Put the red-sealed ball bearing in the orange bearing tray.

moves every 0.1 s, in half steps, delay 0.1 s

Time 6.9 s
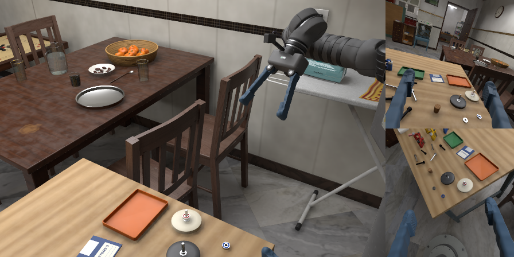C531 R540613461450573454442512581124e590599566 L515631344426507567566487574124e637662313

hold
R489508495500498500500
R472518489501496503500
R452536478501494503500
R436552473501494506500
R424568470501492506500
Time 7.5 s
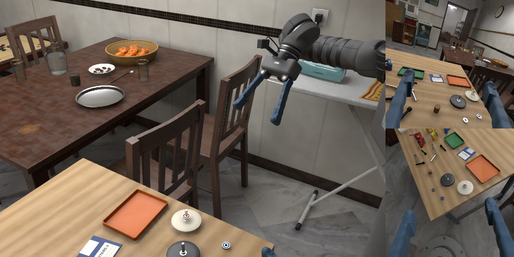C531 R535617459450573453440511579124e589601564 L515631344426507567566487574124e637662313

R421580468500492507484
R418588468500492507500
R420594469500492507483
R422596469500492507500
R426598471500492507483
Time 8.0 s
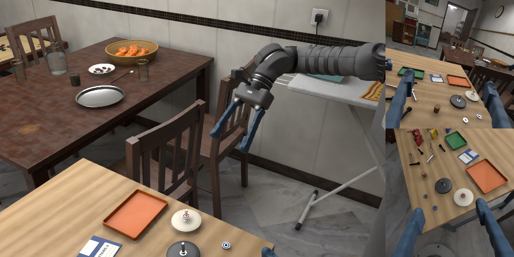C531 R517635452451571450434508575093e583613557 L515631344426507567566487574124e637662313

R429600470500492507500
R430602471502492508483
R433602471502492508500
R436602470500492507482
R442592472500494507500
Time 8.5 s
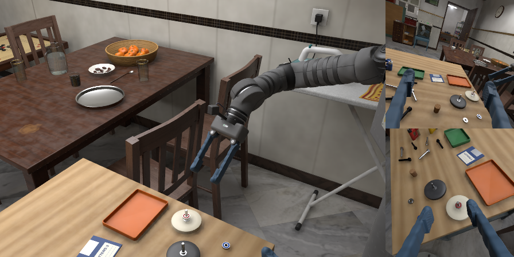C531 R501658445451569447429504570057e580626548 L515631344426507567566487574124e637662313

R450582475501494506500
R461568479501494506500
R470552483501494506500
R482534488
R492516495
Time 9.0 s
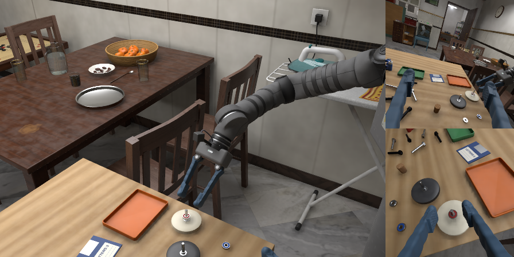C531 R491674440452568445425500566045e577634540 L515631344426507567566487574124e637662313

R497506498499500502500
hold
hold
hold
R497510498
R493524493
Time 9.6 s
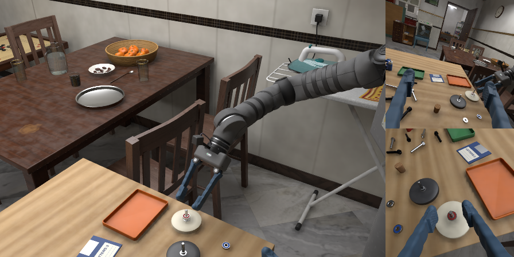C531 R491676439451567444425500566045e577635538 L515631344426507567566487574124e637662313

R490534489
R489538488
R492534490
R495530492
R497524498
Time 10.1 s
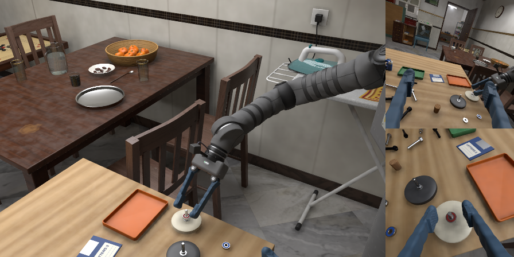C531 R489682437451567444425500566045e577638535 L515631344426507567566487574124e637662313

R498518499
hold
hold
hold
R500500500500500500465
hold
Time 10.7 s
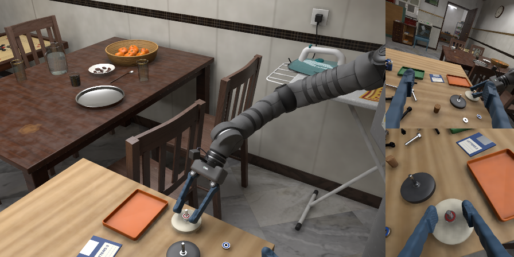C531 R488686437451567444425500566045e578640534 L515631344426507567566487574124e637662313

hold
hold
hold
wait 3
R500492500
R500484500
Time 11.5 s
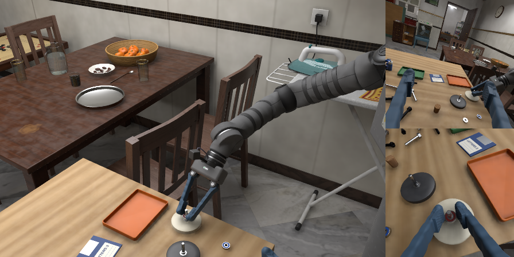C531 R488686437451567444425500566020e578640534 L515631344426507567566487574124e637662313

R500474500
R500468500
R500462500
R500458500
R500458500
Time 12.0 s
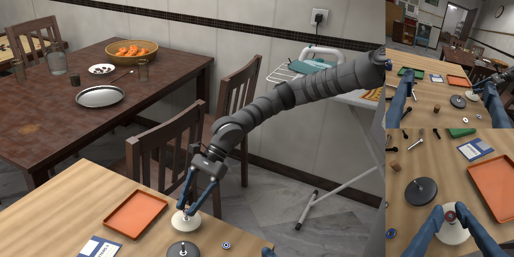C531 R488680437451567444425500566020e576638535 L515631344426507567566487574124e637662313

R500464500
R500476500
hold
hold
hold
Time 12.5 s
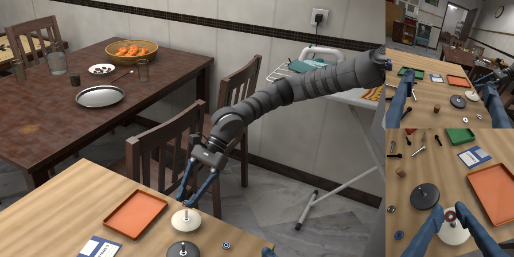C531 R488673437451567444425500566020e575634536 L515631344426507567566487574124e637662313

R483498504500502500500
R464496508
R442494512500504500500
R430494516500504500500
R415496517500504500500
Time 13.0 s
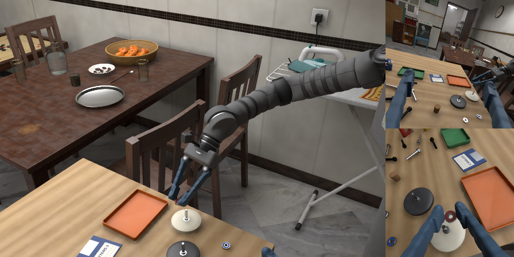C531 R481673438451567445426500567020e573633534 L515631344426507567566487574124e637662313

R403502521500506500500
R398510522
R402520522501506503500
R416534519501506503500
R431548515502506501500
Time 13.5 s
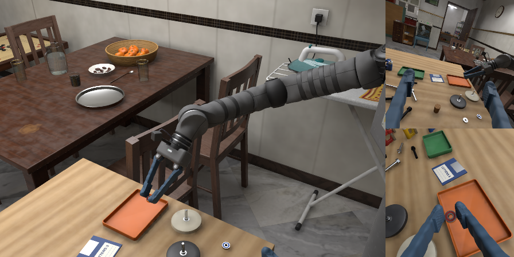C531 R460675443449567446428501569020e565630524 L515631344426507567566487574124e637662313

R452556512502506501500
R470556506502506501500
R485552505502506501500
R492544502
R497532501500504500500
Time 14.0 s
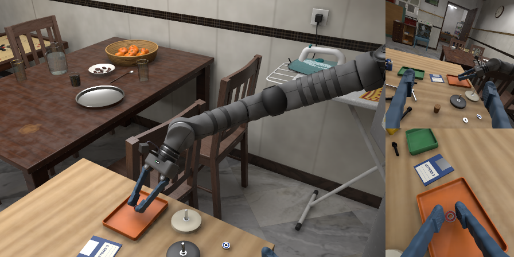C531 R452686445447567449431500572020e562631513 L515631344426507567566487574124e637662313

R497522501
R500512500
hold
hold
hold
R500500500500500500510
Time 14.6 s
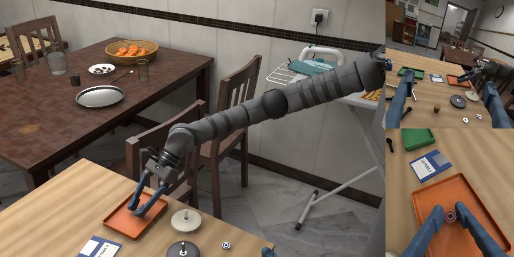C531 R451690445446567449432500573020e562633510 L515631344426507567566487574124e637662313

R500500500500500500507
hold
hold
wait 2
R500492500
R502480501
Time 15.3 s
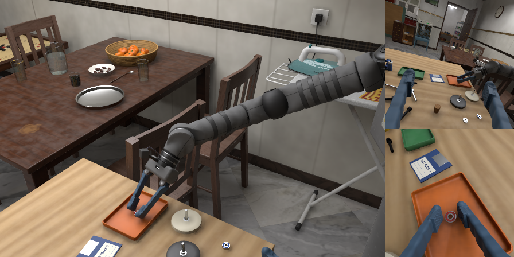C531 R451690445446567449432500573027e562633510 L515631344426507567566487574124e637662313

R504462505500500500521
R511446509
R518432516500500500540
R525422524500500500540
R531422530500500500540
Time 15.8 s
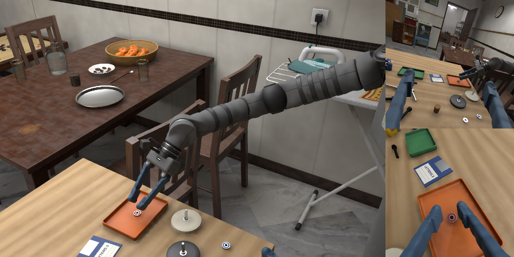C531 R453681446446567450432500573027e562630517 L515631344426507567566487574124e637662313

R534428532500500500529
R533440531
R529454526
R521468519
R511482509
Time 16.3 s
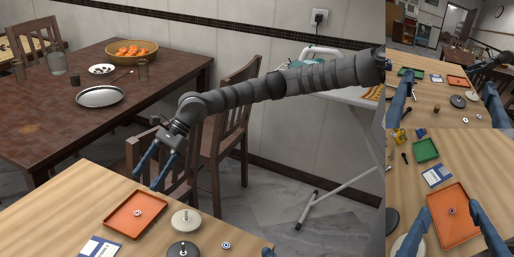C531 R460666453445567450432499574070e566625530 L515631344426507567566487574124e637662313

hold
hold
R500500500
hold
hold
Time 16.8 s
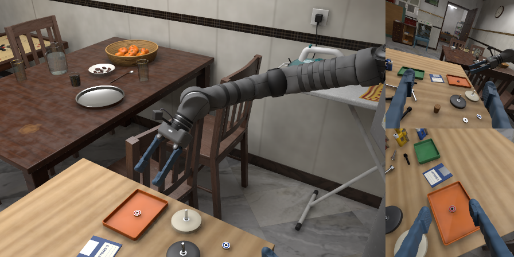C531 R461664454446567450432500573070e567624532 L515631344426507567566487574124e637662313

hold
hold
hold
hold
hold
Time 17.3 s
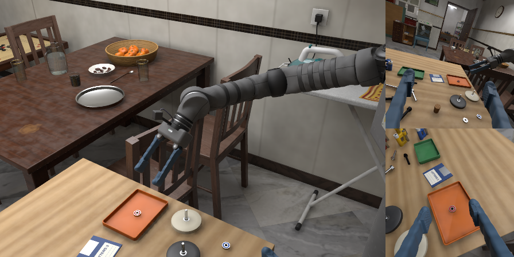C531 R461664454446567450432500573070e567624532 L515631344426507567566487574124e637662313

done
